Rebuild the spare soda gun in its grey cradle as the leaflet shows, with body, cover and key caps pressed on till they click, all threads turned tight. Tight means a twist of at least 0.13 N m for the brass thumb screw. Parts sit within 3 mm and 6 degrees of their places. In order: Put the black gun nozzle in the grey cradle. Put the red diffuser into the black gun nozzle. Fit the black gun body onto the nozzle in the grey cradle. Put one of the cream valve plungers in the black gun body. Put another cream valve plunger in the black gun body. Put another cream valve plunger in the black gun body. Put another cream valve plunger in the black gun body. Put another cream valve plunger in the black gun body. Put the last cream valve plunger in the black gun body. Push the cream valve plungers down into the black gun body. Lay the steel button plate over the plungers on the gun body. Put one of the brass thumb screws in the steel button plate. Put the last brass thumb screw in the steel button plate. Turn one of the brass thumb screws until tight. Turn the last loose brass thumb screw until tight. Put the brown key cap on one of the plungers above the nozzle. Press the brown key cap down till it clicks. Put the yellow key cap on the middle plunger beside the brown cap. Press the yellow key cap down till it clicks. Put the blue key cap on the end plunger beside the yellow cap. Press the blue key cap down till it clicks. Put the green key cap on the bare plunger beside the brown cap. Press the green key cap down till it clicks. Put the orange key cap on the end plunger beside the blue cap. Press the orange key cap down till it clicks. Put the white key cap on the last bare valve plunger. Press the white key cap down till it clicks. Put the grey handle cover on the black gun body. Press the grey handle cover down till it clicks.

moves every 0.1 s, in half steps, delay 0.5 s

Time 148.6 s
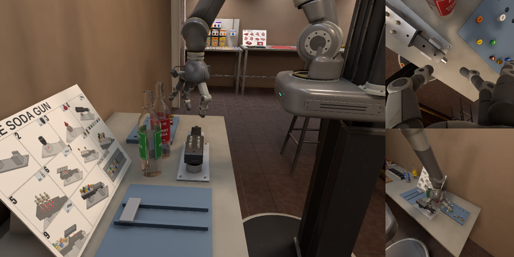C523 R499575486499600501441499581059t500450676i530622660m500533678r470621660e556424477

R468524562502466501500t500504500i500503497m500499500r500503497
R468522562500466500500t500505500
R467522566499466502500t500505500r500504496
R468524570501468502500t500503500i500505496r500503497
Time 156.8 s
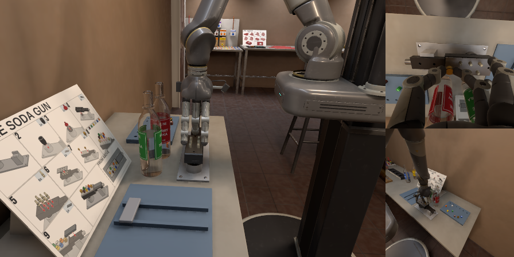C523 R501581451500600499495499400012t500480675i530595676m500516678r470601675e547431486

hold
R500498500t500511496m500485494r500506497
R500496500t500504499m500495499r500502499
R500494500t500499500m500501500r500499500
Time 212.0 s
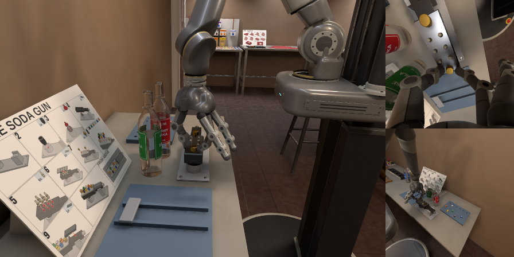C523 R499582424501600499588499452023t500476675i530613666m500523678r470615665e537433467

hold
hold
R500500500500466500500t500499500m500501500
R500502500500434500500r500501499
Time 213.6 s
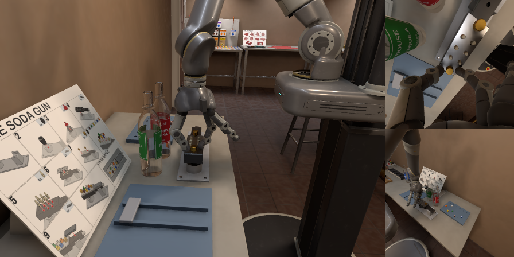C523 R499583424501600500592499540026t500474676i530624657m500524678r470625657e534436475

hold
R500500500500502500500m500495500
Rt500506500m500495500
R500500500500504500500t500500499m500498500
R500500500500506500500t500511495i500497503m500483493r500497503
R502500501500506500500t500521490i500494505m500468483r500493506
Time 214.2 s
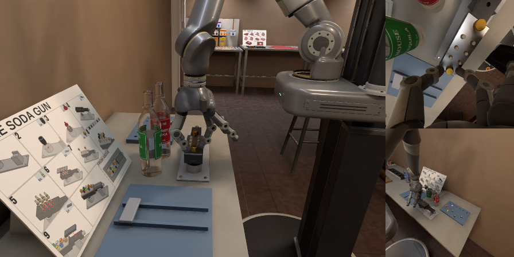C523 R499583424501600500592499539024t500475676i530624657m500523678r470625657e534436475

R500500500500510500500t500530485i500493506m500457474r500493506
R500498500500526500500i500492506m500459475r500492506
R500498500500542500500i500492506r500492506
R500498500500550500500i500492506r500492506
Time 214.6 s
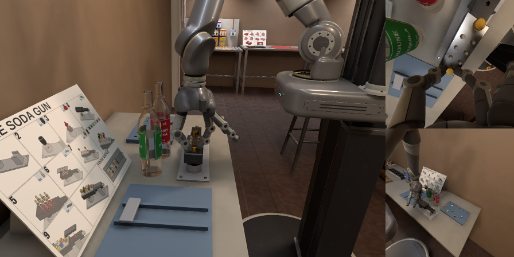C523 R499583424501600500593499537016t500480677i530624657m500519679r470625657e534436474

R500496500500546500500i500492505r500492505
R500498500499528502500i500492505r500492505
R500498500i500492505m500459476r500492505
R500498500500502500500t500527486i500492505r500492505
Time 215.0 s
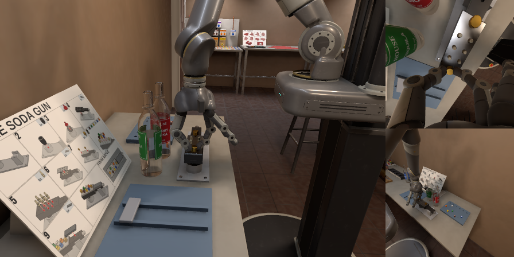C523 R499583424501600500596499526012t500482675i530618663m500517677r470617663e534436473

Ri500492504r500494503
hold
Ri500495502
Ri500496502r500497501
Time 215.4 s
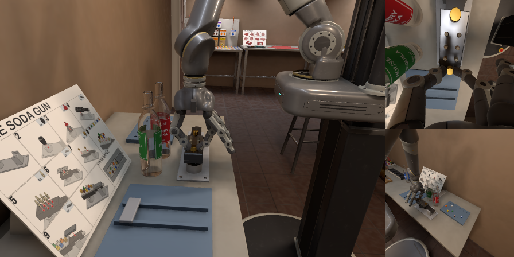C523 R499583424501600500600499497011t500482675i530609669m500517677r470608669e535435471

hold
R502496501r500496501
hold
R500496500
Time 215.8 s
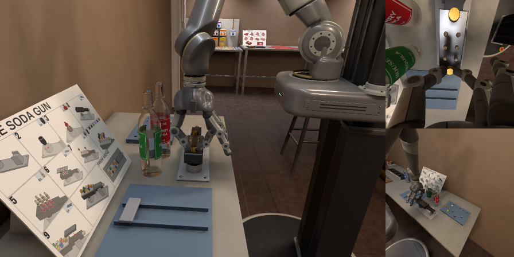C523 R499583424501600500600499495011t500482675i530598675m500517677r470599675e535435471

hold
hold
hold
Rt500514494m500477490
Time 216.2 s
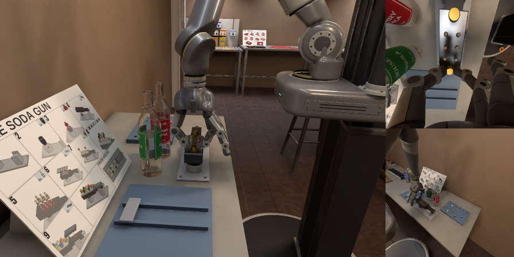C523 R499583424501600500600499495011t500482675i530594677m500517677r470596676e535435471

Rt500501500m500499500
Rt500499500m500501500
Rt500498500m500502500
Rt500497499m500502499
Ri500502499r500502499
hold
Rt500498500i500512494m500501500r500512494
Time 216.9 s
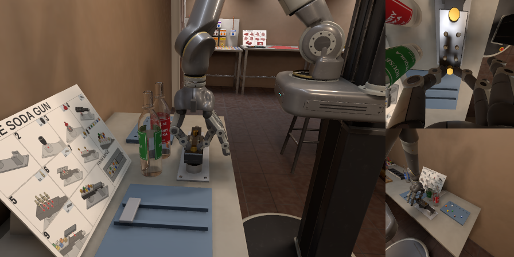C523 R499583424501600500600499495014t500481676i530594677m500518678r470594676e536435471

Rt500498501i500517491m500502501r500516491
Ri500519488r500521488
Ri500515489r500514491
Ri500513490r500512491
Ri500509493r500507494
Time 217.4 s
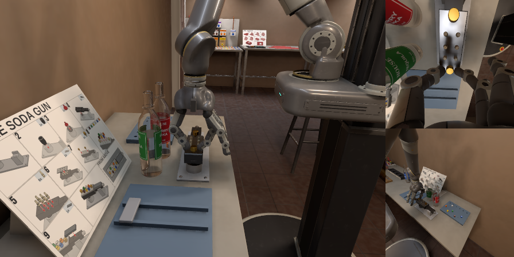C523 R499582424501600500600499495020t500478675i530596676m500521677r470596675e536434471

Rr500506495
Ri500502498
hold
hold
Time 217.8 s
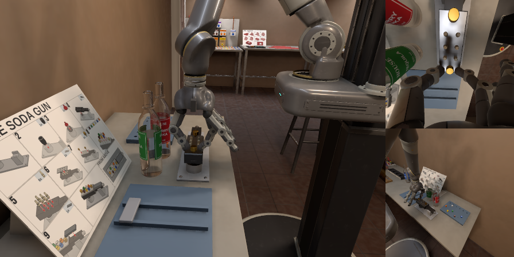C523 R499582424501600500600499495023t500476676i530617663m500522678r470617663e536434471

R500502500
hold
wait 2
R500500500500474500500t500499500m500501500
R500500500500450500500
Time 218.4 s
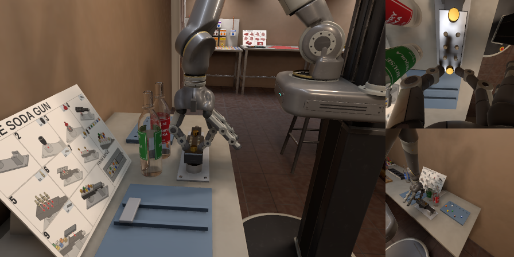C523 R499582424501600500600499495023t500476676i530624657m500522678r470625657e536434471

R500500500500442500500m500501500
R499500502500446500500t500499500
R500498500500468500500
R500500500500490500500
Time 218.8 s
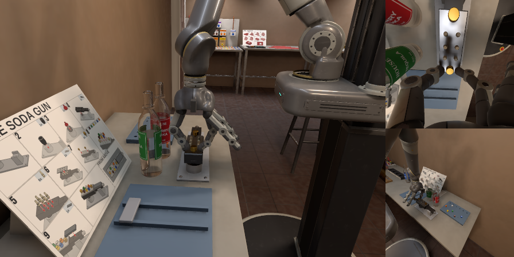C523 R499583424501600500600499495023t500476676i530624657m500522678r470625657e536435471

hold
hold
hold
R502498501500502500500t500505500m500495500
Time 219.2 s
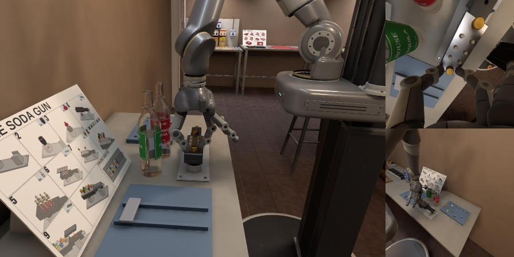C523 R499583424501600500593499538025t500475676i530624657m500523678r470625657e534436474

hold
R500500500500502500500t500505500m500495500
R500500500500504500500t500505500m500495500
R500500500500504500500t500501500m500498500
R500500500500504500500t500510496i500497503m500484493r500497503
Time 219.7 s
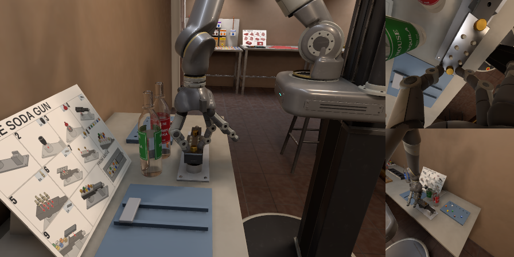C523 R499583424501600500592499540025t500474676i530624657m500523678r470625657e534437475

R500500500500506500500t500521490i500493506m500468483r500493506
R500500500500512500500t500529485i500493506m500457474r500493506
R500498500500528500500i500492506m500459475r500492506
R500498500500544500500i500492506m500458475r500492506
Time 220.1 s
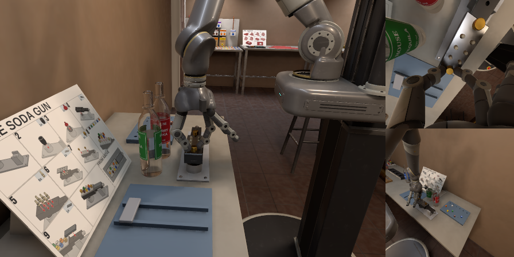C523 R499583424501600500593499537016t500479676i530624657m500518679r470625657e534436474

R500498500500552500500i500492506r500492506
R500498500500550500500i500492505r500492505
R500498500500532500500i500492505r500492505
Ri500492505r500493504
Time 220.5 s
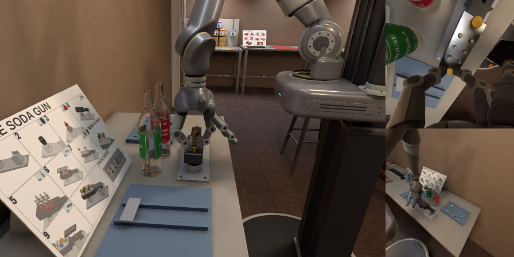C523 R499583424501600500595499532012t500481675i530619662m500516677r470619662e534436474

Ri500492505r500493504
hold
Rr500495502
hold
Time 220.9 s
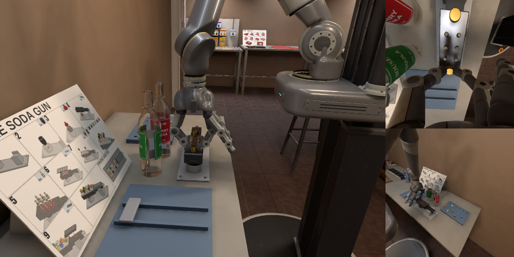C523 R499583424501600500600499497012t500481675i530610669m500516677r470610669e535435471

Rr500496501
Rr500496502
R500496500
hold
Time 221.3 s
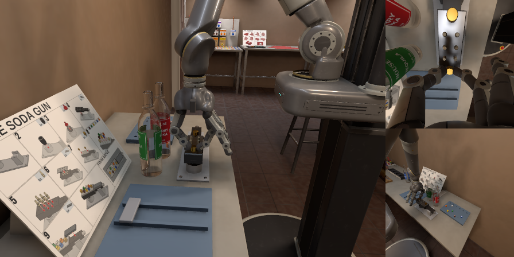C523 R499583424501600500600499493012t500481675i530600675m500516677r470600674e535435471

hold
Rt500521490m500467483
Rt500507498m500488496
Rt500499500m500501500
Rt500498500m500502500
Rt500497499m500502499
Rm500501499
Rt500498500
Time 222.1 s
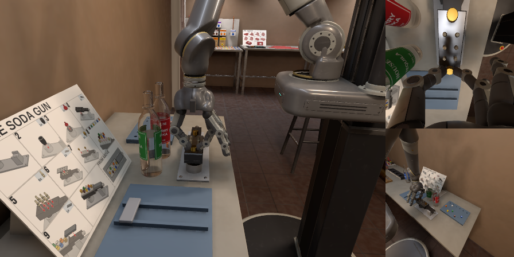C523 R499583424501600500600499493012t500481675i530599675m500516677r470595677e535435471

Rt500499500
hold
hold
hold
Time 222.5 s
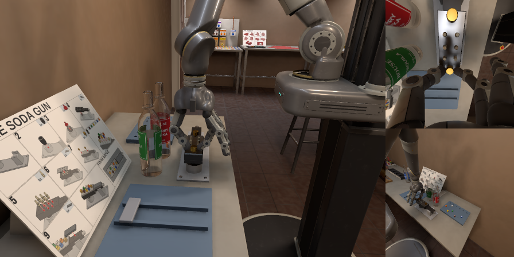C523 R499582424501600500600499492018t500478675i530599675m500520678r470594677e536434471

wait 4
R500502500
hold
R500500500i500506497m500501500r500507496
Ri500513492m500502501r500516491
Rt500499501i500513492r500516491
R500494500t500498501i500511492m500502501r500515491
R500488500i500510492r500513491
R502482501i500509493m500501500r500512491
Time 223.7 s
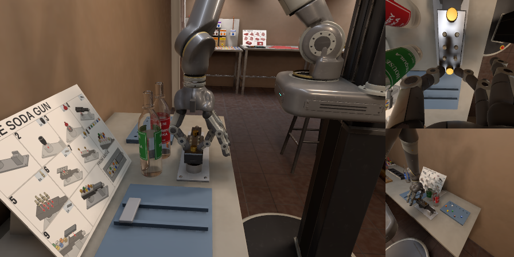C523 R499583424501600500600499492020t500477675i530600675m500520677r470595676e536435471

R501476502i500509493
R504470516500496500500r500505496
R509470534500488500500
R509478557499478502500i500501499r500501499
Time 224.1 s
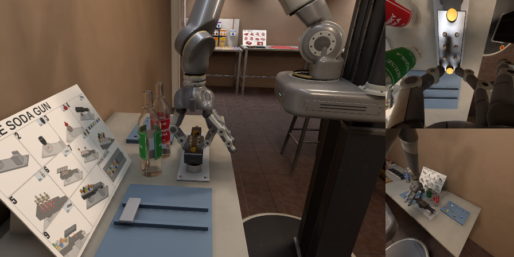C523 R499582424501600500600499492023t500476676i530614666m500522678r470613666e536434471

R505490570499470502500
R500500575500468500500i500502498
R496504574500470500500r500502498
R499508564500478500500r500503497
